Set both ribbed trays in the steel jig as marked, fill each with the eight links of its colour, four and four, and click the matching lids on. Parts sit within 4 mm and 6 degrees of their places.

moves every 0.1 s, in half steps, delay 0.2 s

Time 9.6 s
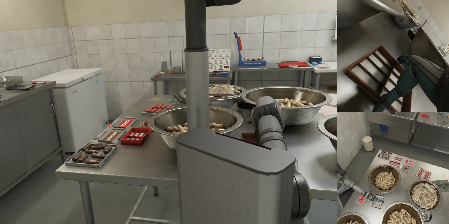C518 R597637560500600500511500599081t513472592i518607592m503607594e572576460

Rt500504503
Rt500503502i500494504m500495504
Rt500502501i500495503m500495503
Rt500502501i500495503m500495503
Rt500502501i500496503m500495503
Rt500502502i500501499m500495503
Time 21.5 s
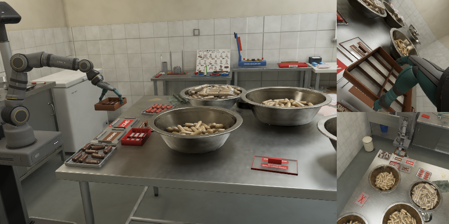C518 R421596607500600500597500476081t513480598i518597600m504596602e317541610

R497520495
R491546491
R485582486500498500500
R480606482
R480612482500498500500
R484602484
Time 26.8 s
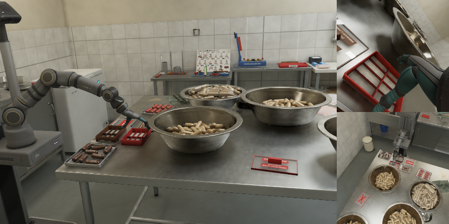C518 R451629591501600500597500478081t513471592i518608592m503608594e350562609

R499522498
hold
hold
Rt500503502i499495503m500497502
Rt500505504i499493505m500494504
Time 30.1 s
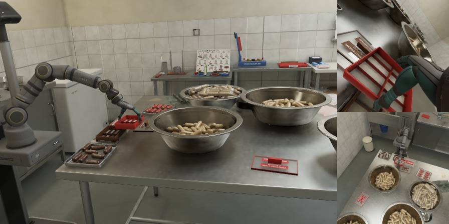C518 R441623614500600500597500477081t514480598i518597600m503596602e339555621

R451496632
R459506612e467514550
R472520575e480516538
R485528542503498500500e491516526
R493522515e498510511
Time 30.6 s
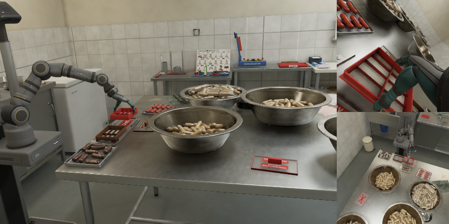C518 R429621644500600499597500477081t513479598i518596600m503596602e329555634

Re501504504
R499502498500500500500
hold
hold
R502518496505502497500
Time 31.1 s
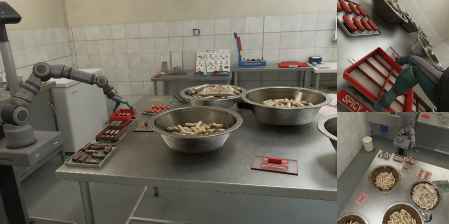C518 R427625650500600500597500478081t513479598i518596600m503596602e327557637

R504534495508502494500
R504542495508502494500
R503534498507500495500
R502528499
R502524499t501502501i499494502m501495501
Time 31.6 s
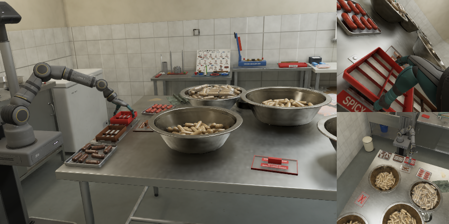C518 R428630650502600504597499477081t513479598i518596600m503596602e328558638

R502516499t500501500i500498500m500498500
Rt500499500i500501500m500501500
Rt499499499i500501499m500502499
Rt498498499i500502499m500502499
Rt500498498i500502498m500502498
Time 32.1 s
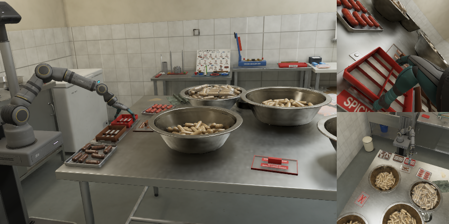C518 R428635650503600505597498477081t514479598i518597599m503596602e329559638

Rt500495496i500506496m500507495
Rt498493493i500508494m500510493
Rt500495495m500508494
Rt500498498
hold
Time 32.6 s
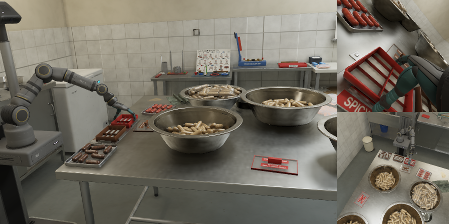C518 R428635650503600505597498477081t513473594i518603596m503603597e329559638

hold
R500476497
R499454498t500501500
R498442497
R498448497
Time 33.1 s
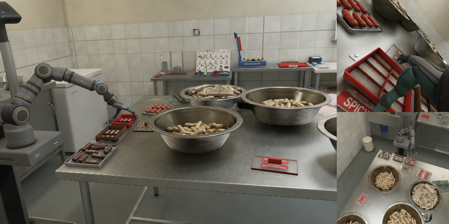C518 R428633650503600505597498477081t513471592i518607592m503607594e329559638

R500468497
hold
hold
R500498497
hold
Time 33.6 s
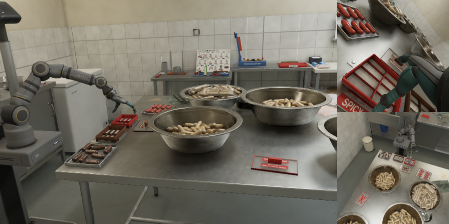C518 R428625650503600505597498477081t513472591i518607592m503607594e327556636

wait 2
Rt500500501i500499501
Rt500504504i500495504m500498502
Rt502509507i500489508m500492506
Rt502514509i500485510m500489508
Rt501514508i500486508m500486509
Rt501510506m500488507
Rm500492504
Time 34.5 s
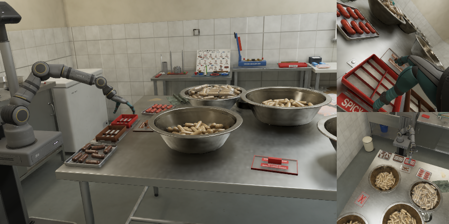C518 R428625650503600505597498477081t514481599i518596601m503600600e327556636

Rt500502501
Rt498501500
R500494490501500502500
R501482473501500504500
R500476441t499510501i500490501m500494500
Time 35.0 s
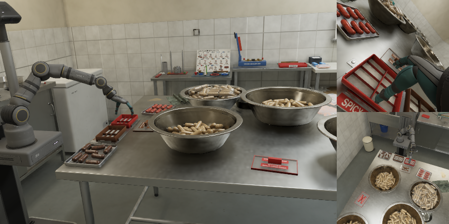C518 R428625650503600505597498477081t514489603i518589604m504590605e327556636

R502478401500502503500t500515501i500484501m500489500
R500484371t500516501i500484501m500488500
R499486352498502501500t500514500i500486500m500488500
R498486347497502502500t500513500i500487500m500488500
R499484345t500513500i500488500m500488500
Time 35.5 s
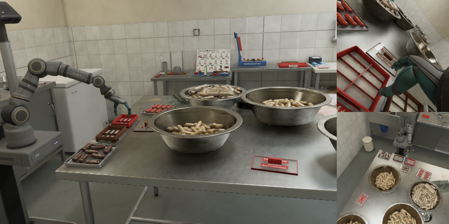C518 R428621632501600505597500476060t513504604i518574605m504579605e327551628

R496486347497502502500t500511500i500493500m500488500
R490486346t500504500i500496500m500488500
R487486348496502501500t500502500i500496500m500495500
R482484349497504500500t500502500i500497500m500495500
R481484350497504500500m500500499
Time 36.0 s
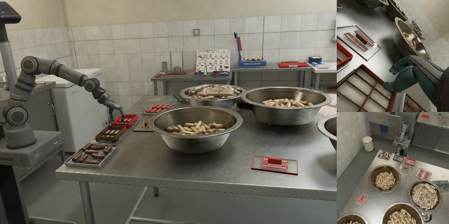C518 R427618598500600503597501475031t513518604i518561605m504561605e328545613

R480486348t500501500m500498500
R481492357497502502500t500501500i500499500
R482500373t500505499i500496499m500497500e518508466
R486512403t500501500i500499500m499500500
R490524441t500505499i500497499m500499499
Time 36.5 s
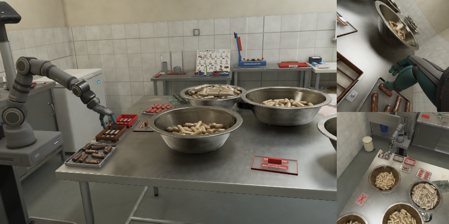C518 R422615565500600501596500473026t513520604i518558605m504559605e328544600

R497526471t500499500i500502500m500501500
R499518491
Ri500503501m500500501
hold
hold
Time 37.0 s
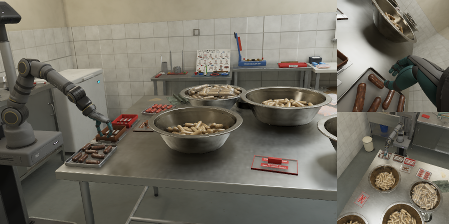C518 R421619555500600501596501473024t513522604i518557605m503558605e332545596

hold
R502520499499500498500
R502540499
R503560500497498500500
R503566500
R503560500
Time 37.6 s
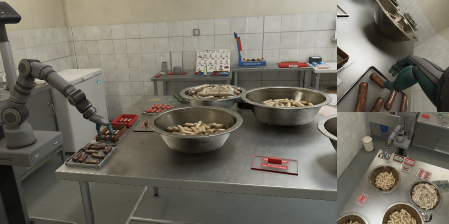C518 R421624555500600500596500473025t513521604i518558605m503558606e333546596

R503548500500498500500
R500536500
R500528500
R499516498
hold
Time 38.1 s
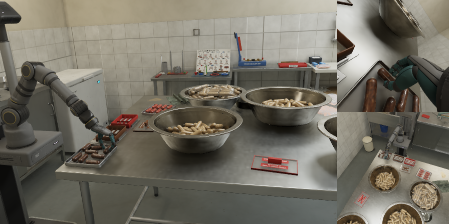C518 R421635555500600499597500474025t513521604i518558605m503558606e337549593

hold
Rt500501500i500497500m500498500
Rt500504500i500495500m500495500
Ri500495500
Rt500501500i500495500m500495500
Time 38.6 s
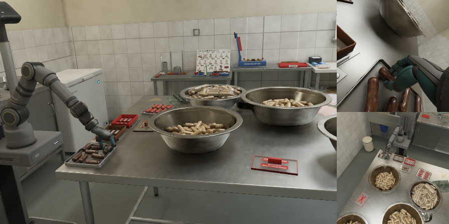C518 R421637555500600499597500474023t513521604i518557605m503556605e337549593

Ri500499500m500499500
Rt500505499i500497499m500499499
Rt500508499i500497499
Rt500508498i500496499m500498499
hold
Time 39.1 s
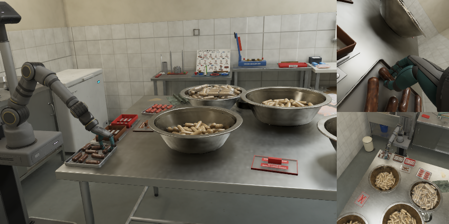C518 R421637555500600499597500474019t513522604i518553605m503553605e337549593

hold
R502474499
R502448506
R504430541
R508432582500498500500
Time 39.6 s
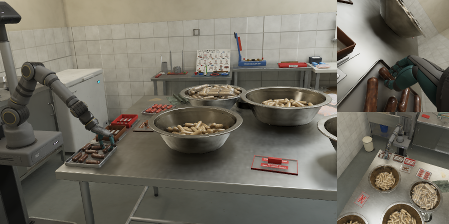C518 R421635555500600499597500474018t513523604i518553605m503553605e337549593

R511450621
R512470643500496500500
R514484653
R515488658502496499500e482502571
R515490658501496494500
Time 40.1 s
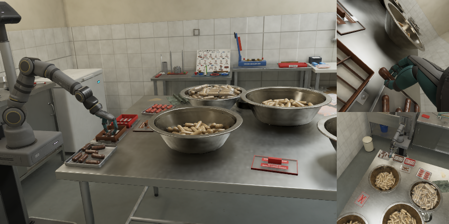C518 R424623577500600499597500476018t513523604i518553605m503553605e330545603

R512496653499496488500
R507510615495498472500
R502522572491498460500
R496524532493498459500
R495520513494498467500
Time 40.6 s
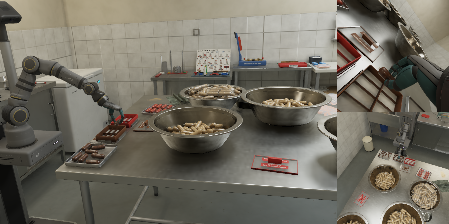C518 R427623608511599497597489478018t513523604i518553605m503553605e326546619

R496512501496500481500
hold
R500500497
hold
hold
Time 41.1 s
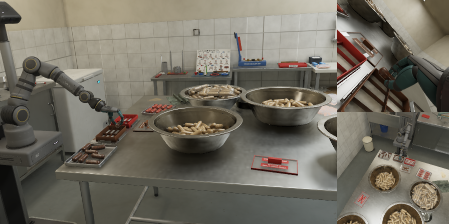C518 R427626611529595493593470479018t513523604i518553605m503553605e322548627

R505512497
R509526496501500502500
R511530495
R509526496t501505499
R505516497t500502500i500499500m500499500
Rt500499500i500501500m500501500
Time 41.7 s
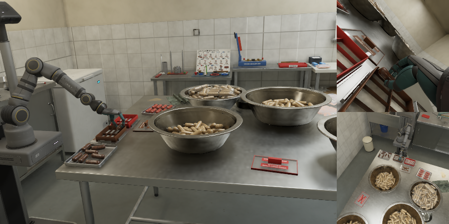C518 R428630611529596494593471479018t513523604i518553605m503553605e325549627

Rt500499500i500502500m500502500
Rt500498500i500502500m500503500
Ri500502500
Ri500502500m500503500
Rt500500501i500503500
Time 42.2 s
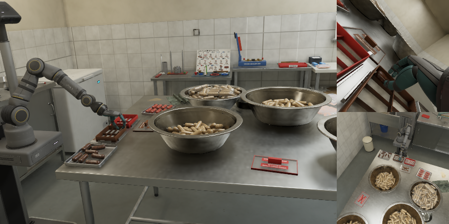C518 R428632611529596494593471479022t513521604i518555606m503555605e327550627

Rt500500501i500502500
Rt500501500
Rt500500499
hold
Rt500499500
hold
R499496498501500502500
R502484499504500512500
R504468495506502525500
R501448480510510539500
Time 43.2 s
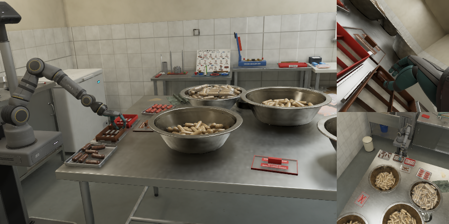C518 R428632611528596494593471479025t513520604i518558606m503558605e326550627

R491438460513522547500
R475450425512542535500
R461472395507562520500
R450490376502574506500
R448494370498578501500
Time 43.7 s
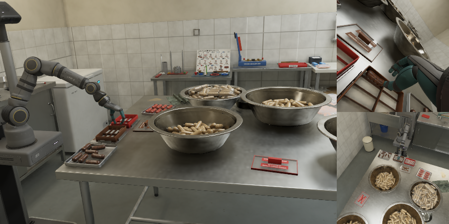C518 R426622605503600500594498466025t513520605i518558606m503558605e327547620

R449496367500578500500
R448498370500578500500
R452504380500572500500
R460512397497562500500
R472524429498542501500
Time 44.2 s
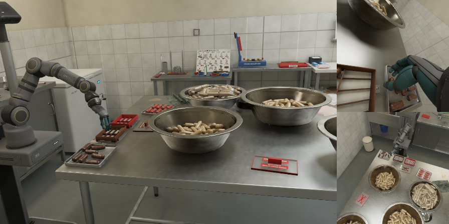C518 R415620577500600501560501420025t513520605i518558606m503558605e328550625

R484530460498524501500
R493524483
hold
R500504497
hold
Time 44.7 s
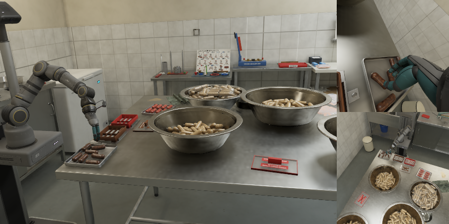C518 R409625562500600500533500406025t513520605i518558606m503558605e335555627

hold
R499520498
R499540498500498500500
R499550498
R502544499
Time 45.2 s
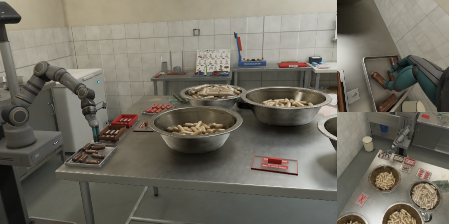C518 R409627562500600500533500406025t513520605i518558606m503558605e335555627

R500538497
R499532498
hold
R500508500
hold
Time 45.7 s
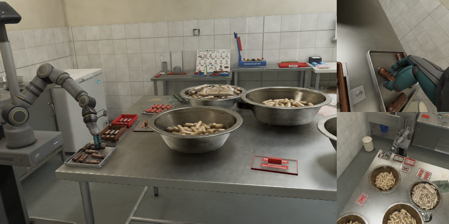C518 R409636562500600500534500406025t513520605i518558606m503558605e339558627

Rt500503500i500496500m500497500
Rt500505500i500494500m500495500
Rt500505500i500494500m500495500
Rt500502500i500493500m500495500
Rt500503499i499497499m500499499
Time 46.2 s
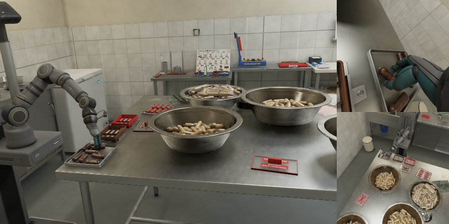C518 R409637562500600500534500406020t513522605i518555606m503555605e339558628

Rt501508498i499495498m500499499
Rt501509498
Rt501510498i500495499m500498500
Rt501508498
Rm500497499
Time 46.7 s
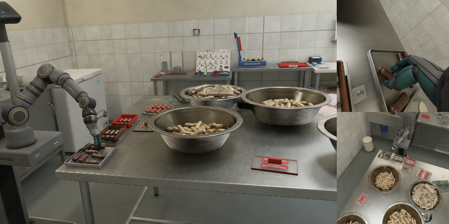C518 R409637562500600500534500406018t513523605i518553605m503554605e339558628

hold
hold
R500474497
R501450502500496500500
R506432530506482501500
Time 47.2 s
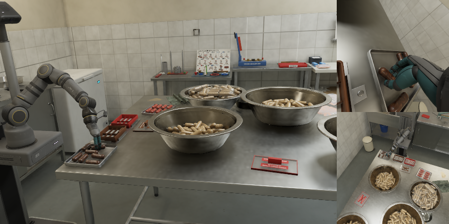C518 R409637562500600500534500406017t513523604i518553606m503553605e339558628

R513432564509464503500
R521450597515448507500
R524470615515436511500
R522484626518430515500e468470468
R516486628516428516500
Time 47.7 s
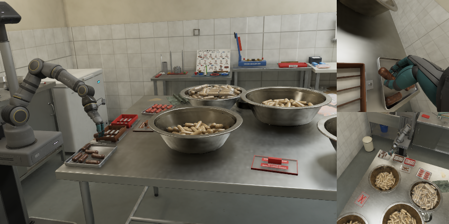C518 R412624574497600505554506416017t513523604i518553606m503553605e330551624

R509488628514428517500
R500490622513430518500
R496496613510436518500
R495506594508446514500
R496520564505462511500
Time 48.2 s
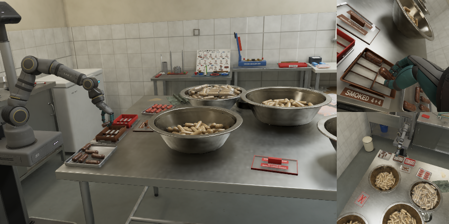C518 R413622603479597509588523458017t513523604i518553606m503553605e325546618

R498528536505478507500
R499524513
hold
Rt500507499i500494498
hold
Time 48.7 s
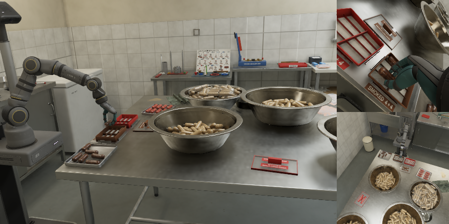C518 R413626614471596507593530480017t513523604i518553606m503553605e327546618

hold
R494512499
R490526500
R488532501
R490526500498500501500t500506499i499497499m500499500
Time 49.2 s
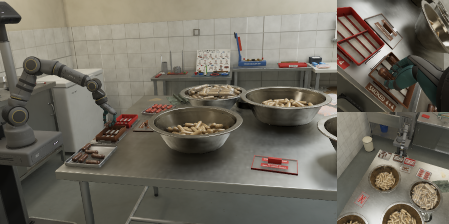C518 R412627614471596507593530479018t512523605i518552606m503553605e327546618

R494516499t500502500i500499500
Rt500499500i500501500m500501500
Rt500499500m500501500
Rt500498500i500502500m500502500
Rt500498500i500503500m500503500
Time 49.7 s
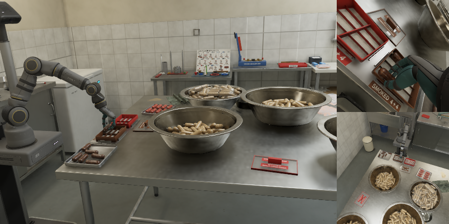C518 R410632615471595506593530479020t512521605i518553606m503554605e328547619

Rt500497500i500503500m500504500
Ri500503500m500502500
Rt501500500
hold
hold
hold
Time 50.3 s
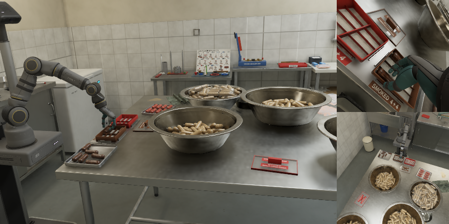C518 R410632615471595506593530479026t512519605i518558606m503558605e328547619

R502472499t500501500
R501448492500504497500
R502438464499524496500
R502450433497546492500
R505468406495566489500e490500510
R506484396494574487500e502508520
R505494392492578489500
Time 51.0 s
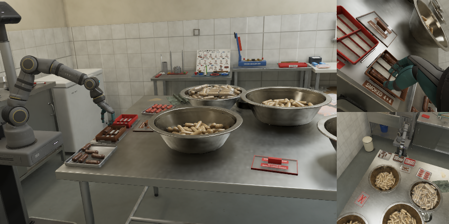C518 R411623610474596509590527467025t513520605i518558606m503558605e324545617

R504496390490578490500
R499498391489578491500
R494496394487578492500
R484498397485578493500
R477496397484576494500
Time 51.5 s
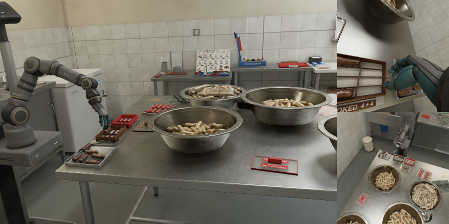C518 R412621586490599514558517421025t513520605i518558606m503558605e328548622

R472498397485576496500
R471498399486576498500
R472504407487570499500
R477512421488560501500
R483524444491542501500
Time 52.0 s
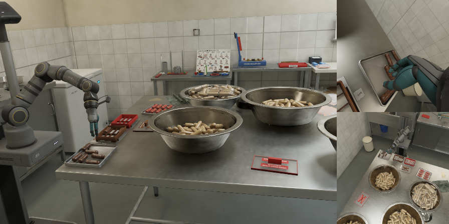C518 R407620563500600506503506400025t513520605i518558606m503558605e338557626

R492532467496524501500
R495526486498510501500
hold
hold
hold
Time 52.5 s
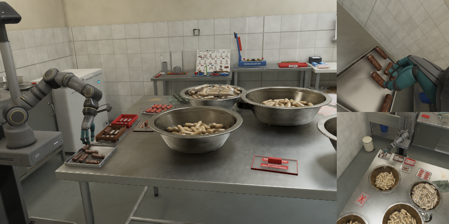C518 R404625551500600500473500404025t513520605i518558606m503558605e347565625

R502520499500502500500
R502540496500504500500
R502550496
R500546497
R499538498500502500500
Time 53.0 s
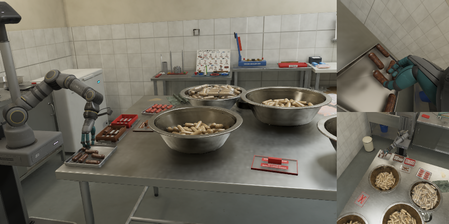C518 R404630551500600500471500404025t513520605i518558606m503558605e348566625

R499530498e511518505
R500518497e508514504
hold
R500502500t500500499
Rt500505499i499495499m500497500
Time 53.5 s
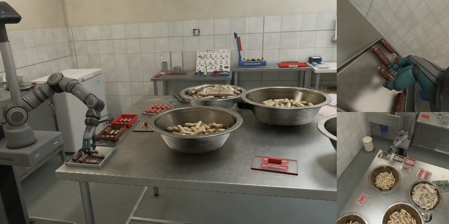C518 R404637551500600499470499405025t513520605i518558606m503558605e351570625

Rt500507500i499493500m500495500
Rt500505500m500495500
Rt500499500i500500499
Rt500505498i500497498m500499499
Rt501509497i500495498m501499499
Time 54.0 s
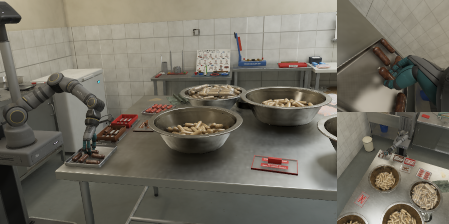C518 R404637551500600499470499405019t513523605i517554606m503554606e351571626

Ri500496499
Ri500495499m500498499
Rt500506499m500497499
hold
hold
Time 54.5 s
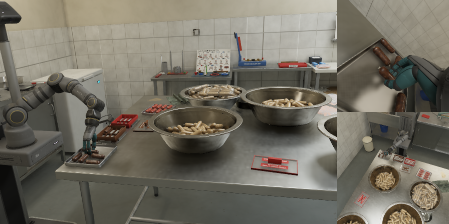C518 R404637551500600500470500405018t513524604i518554605m503555605e351571626

R500472497
R501446502502496499500
R508430526502478499500
R516434555500456500500
R523454582500436500500
